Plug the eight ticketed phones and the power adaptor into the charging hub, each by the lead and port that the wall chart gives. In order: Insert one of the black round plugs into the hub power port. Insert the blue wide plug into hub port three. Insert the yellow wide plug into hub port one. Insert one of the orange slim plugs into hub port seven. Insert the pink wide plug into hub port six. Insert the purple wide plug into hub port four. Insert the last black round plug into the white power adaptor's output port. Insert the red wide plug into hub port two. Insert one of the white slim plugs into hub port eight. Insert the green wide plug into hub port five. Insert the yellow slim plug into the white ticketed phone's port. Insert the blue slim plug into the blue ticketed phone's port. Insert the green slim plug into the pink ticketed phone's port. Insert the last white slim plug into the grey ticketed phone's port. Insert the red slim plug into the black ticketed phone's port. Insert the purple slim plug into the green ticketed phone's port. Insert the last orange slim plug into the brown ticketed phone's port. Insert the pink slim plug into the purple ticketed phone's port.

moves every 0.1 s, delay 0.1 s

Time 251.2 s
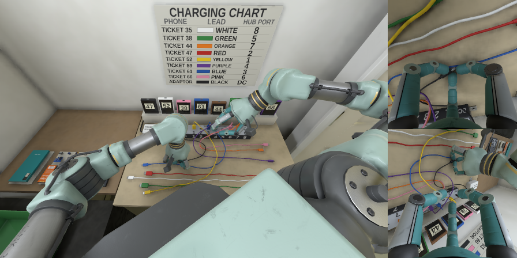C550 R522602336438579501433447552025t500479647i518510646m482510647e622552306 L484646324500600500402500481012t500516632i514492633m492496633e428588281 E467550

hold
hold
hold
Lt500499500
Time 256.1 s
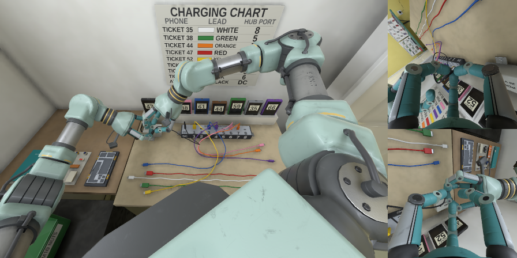C550 R463603340440578484429458556023t500480646i517510645m484509646e567543349 L457619341579561499439579501006t500512631i513494632m493499632e408589271 E467550

R501510513480494500500t500498502i502501502m497502502
R501510510481495500500t500496502m494503503
R499512505487496500500i503502502
R497513499
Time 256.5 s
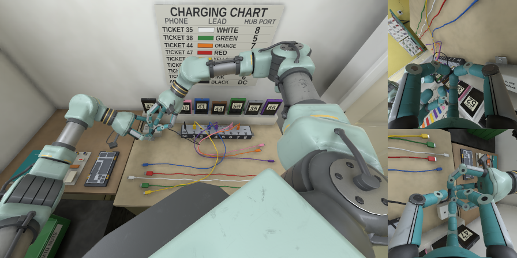C550 R463607344442572462425472560023t500480646i517510646m483510646e564551350 L457618341579561499439579501006t500512631i513494632m493499632e408589270 E467550

R495513495
R494509493
hold
R498501496
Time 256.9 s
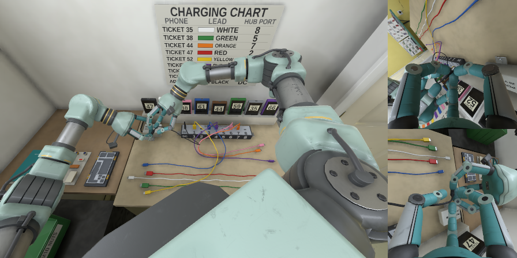C550 R462611343443571459424474560025t500479646i518510647m482510647e562553350 L457618341579561499439579501006t500512631i513494632m493499632e408589270 E467550

hold
Rm500501500
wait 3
Rm500502500
hold
hold
Rt500504500i496498500m504498500
hold
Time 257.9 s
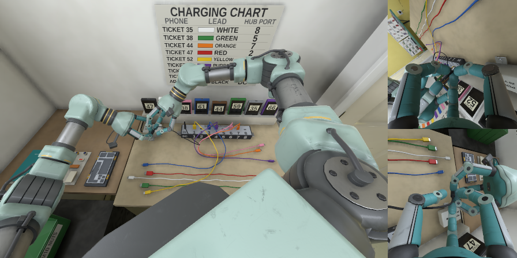C550 R462612343443571459424474560024t500480646i517510647m482510646e562553350 L457618341579561499439579501006t500512631i513494632m493499632e408589271 E467550

Rt500504500i496497500m504498500
R500498498t500504500i496497500m505498500
Rt500504500i496497500m504498500
Rt500504500i495498500m504498500
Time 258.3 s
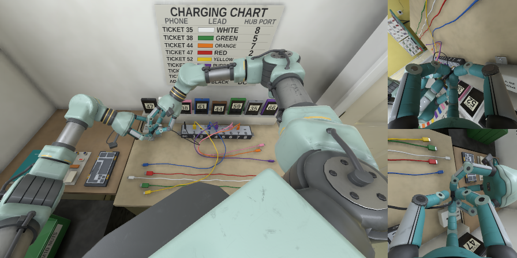C550 R462612343443571459424474560012t500486646i512507647m488507647e562553350 L457618341579561499439579501006t500512631i513494632m493499632e408589271 E467550

Rt500504500i495498500m505498500
Rt500504500i495498500m504498500
Rt500504500i495497500m505497500
Rt500504501i495497500m505497500
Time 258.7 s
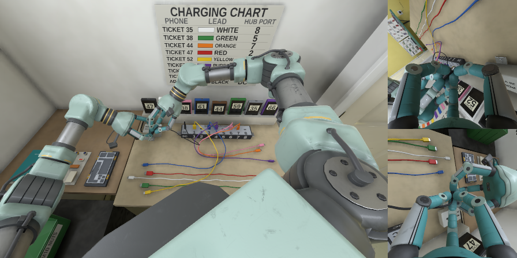C550 R462611343443571459424474560003t500490646i508505647m492505647e562553350 L457619341579561499439579501006t500512631i513494632m493499632e408589271 E467550

Rt500501500i498499499m501499499
Rt500506497i491495495m508495495
Rt500512494i484491490m515491491
Rt500515492i480488487m519489488
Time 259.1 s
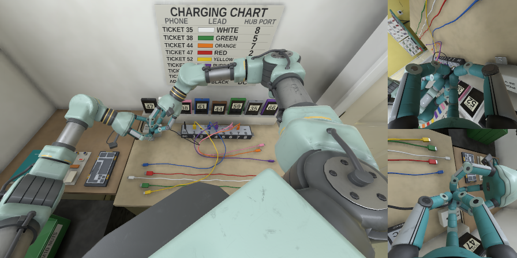C550 R462611343443571459424474560001t500491647i507504648m493504647e562553350 L457619341579561499439579501006t500512631i513494632m493499632e408589271 E467550

hold
hold
hold
Rt500513494i483490489m515490490 Lt500501500i496501498m502498498
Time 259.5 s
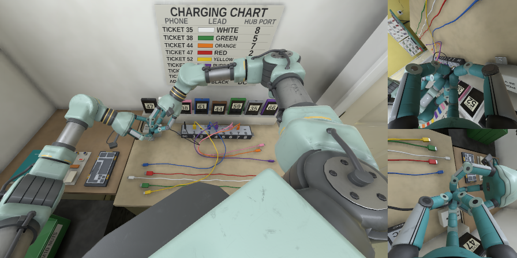C550 R462611343443571459424474560000t500492647i506504648m494504647e562553350 L457619341579561499439579501006t500512631i513494632m493499632e408589271 E467550

Rt500511495i485491491m513492492 Lt500505501i501498500m495494500
Lt500507501i504496500m491491500
Lt500507501i505496500m491491500
hold
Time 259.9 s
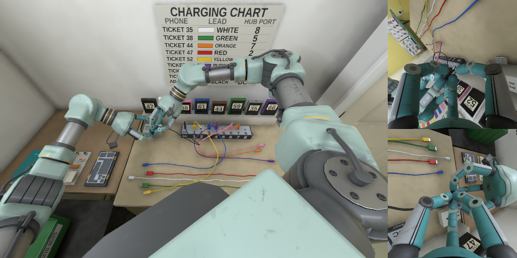C550 R462612343443571459424474560000t500491647i507504648m494504647e562553350 L457618341579561499439579501019t500518632i516491632m486493632e408589271 E467550

Lm495496501
hold
L500498498m498497501
L497496498i499500500m498497501
R499498499500501500500 L493494498
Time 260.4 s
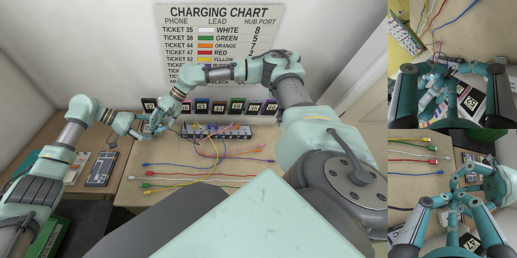C550 R462611343443571459424474560000t500491647i507504648m494504647e562553350 L457618341579561499439579501025t500520632i518490632m482490632e408589271 E467550

R499497500500504498500 L486493496m499498501
R498495501499508496500e494488502 L479494494m501500500
R498491504499515491500e493478502 L477495493m502502500
R496487507498522487500e489468502 L479496493
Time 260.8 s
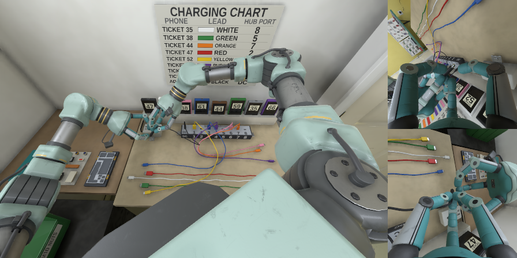C550 R461611344442572462427476564000t500491647i507504648m494504647e561549350 L452616340579561499439579501025t500520632i517490632m481488633e405587269 E467550

R496484509498527484500 L486497492500500502500
R495484510498528483500t500512494i484491490m514491491 L494499491500500505500
R495485510498528483500 L500502485500501512500
R495485511497528483500t500513493i483490489m516490490 L503503480501501517500
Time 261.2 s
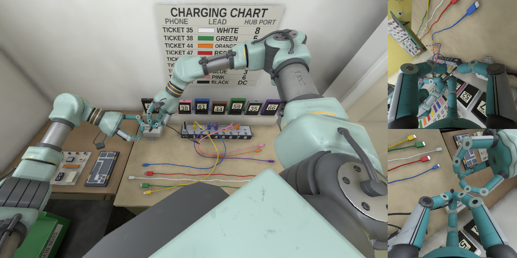C550 R460607348447582477447490585000t500491647i507504648m494504647e557536350 L447617338577564499436577501024t500520632i517490632m483490633e402587267 E467550

R495488512497529484500t500511494i484491490m514491491 L504504476501501521500
R494491513498529483500i485491490m513491491 L503504475501500521500
R494495514498529483500e462474495 L503504475501500521500e491496494
R493498515498529483500e461486497 L503504475501500521500e492494496
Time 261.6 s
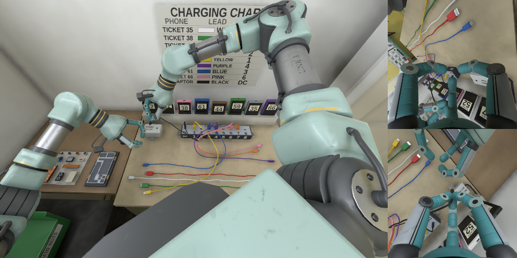C550 R459604353459591490478501598000t500491647i507504648m494504647e546523348 L448619330559581499419559502024t500520632i517490632m483490633e397586263 E467550

R493501516498529483500e461495498 L503505475500500522500e494491499
R493502516498528483500e459499497 L504505476500500522500
R493503516498528483500e458504497 L504505476500501522500
R493506516498528484500e458512498 L504505476500501522500
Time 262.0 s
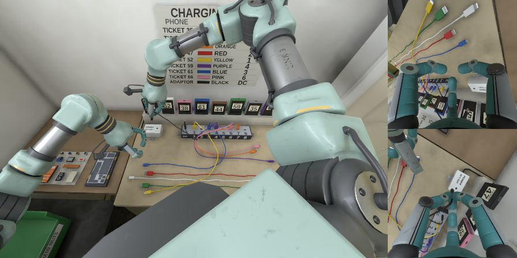C550 R457605360477597499513505599000t500491647i507504648m494504647e533521347 L449622322536593500407536502024t500520632i517490632m483490633e394583263 E467550

R493518513498527485500e461524500 L504505475500501522500
R495530509498524486500e460530500 L504505476500500521500
R498536504498519489500 L503504479500500518500
R499532501499513493500 L503503484500500514500
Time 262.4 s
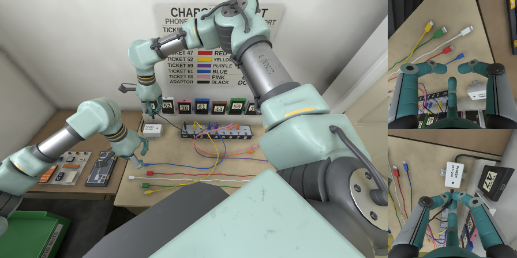C550 R455612365495600500544502590000t500491647i507504648m494504647e521529347 L449624314510599500401510503024t500520632i517490632m483490633e394576266 E467550

R500521499500507496500e487520500 L502501490500501508500
hold
L500499497500500501500
hold
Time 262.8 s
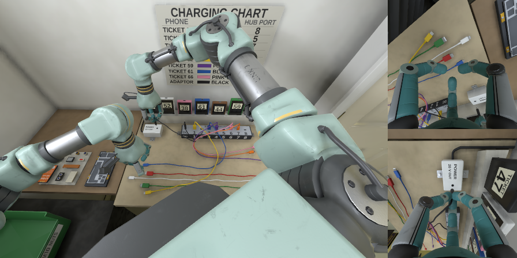C550 R455619365500600499552500585000t500491647i507504648m494504647e518533347 L450625311500600500400500503024t500520632i517490632m483490633e395574268 E467550

hold
R500502499500499502500
R501506499500499503500
R502508499500499503500
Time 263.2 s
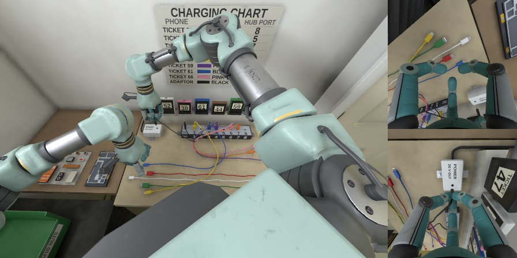C550 R455620365499600500551501586000t500491647i507504648m494504647e519534348 L450625311500600500400500503024t500520632i517490632m483490633e395574268 E467550

R502508499500500503500
R501506498
R500506498
R500505498
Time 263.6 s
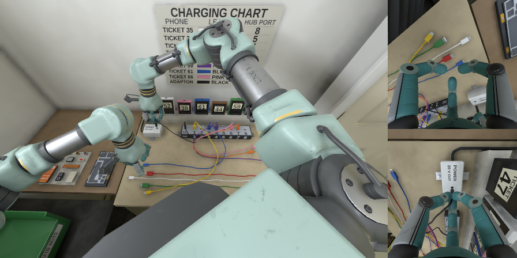C550 R455623365496600499551503586000t500491647i507504648m494504647e520536348 L450625311500600500400500503024t500520632i517490632m483490633e395574268 E467550

R500505499
R500505499
R500505499
R501506498t500512494i484491490m514491491
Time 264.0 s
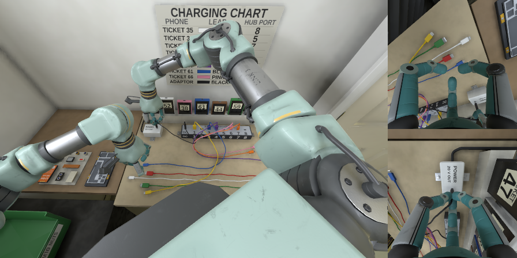C550 R455625365496600499551503586000t500491647i507504648m494504647e520537349 L450625311500600500400500503024t500520632i517490632m483490633e395574268 E467550

R501507498t500513493i482490489m515490490
R501509498t500514492i481489487m517489488
R501510499t500515492i480489487m518489488
hold
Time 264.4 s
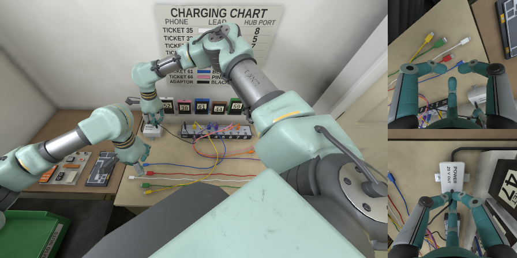C550 R455626366496600500551503586000t500491647i507504648m494504647e520538349 L449625311500600500400500503024t500520632i517490632m483490633e395574268 E467550

hold
hold
hold
hold
